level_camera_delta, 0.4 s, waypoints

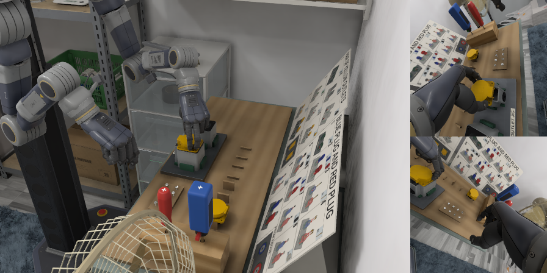R -212 569 747, 0 100 0, 95 0 -32, 26, tips 15 18 124, 15 75 125, 6 43 74, -10 41 66, -21 39 60. L -53 631 935, -1 100 0, -28 0 96, 52, tips 15 -14 124, 24 -81 126, 6 -81 125, -10 -42 56, -22 -42 51. Base. Camera 743, -1 55 83, 100 1 0

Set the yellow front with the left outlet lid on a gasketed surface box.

R500500500500500500501t500500500i500500500m500500500r500500500l500500500 L500502501500500500508t500505500i500495500m500495500r500500500l500500500 B500500500
